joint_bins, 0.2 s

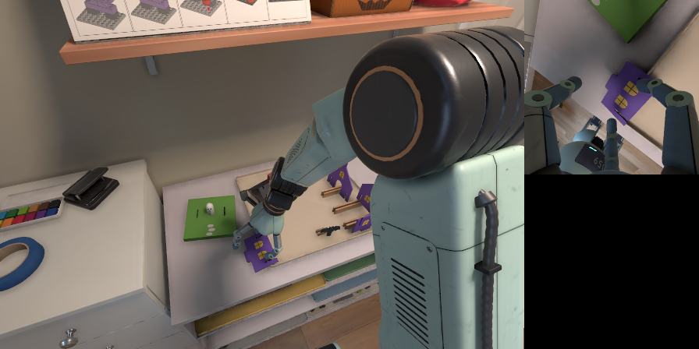R joints 0 17 123 35 36 60, 376 88 71, 0 34 -94, 0 -94 -34, 86, tips 0 -56 147, 42 24 147, -42 24 147. Torso joints 225. Base. Camera 52 182 676, 67 -24 -70, -34 -94 0

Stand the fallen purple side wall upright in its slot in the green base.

137 129 128 142 136 108 119 128 133 128 123 125 128 133 125 128 128 128 128 128
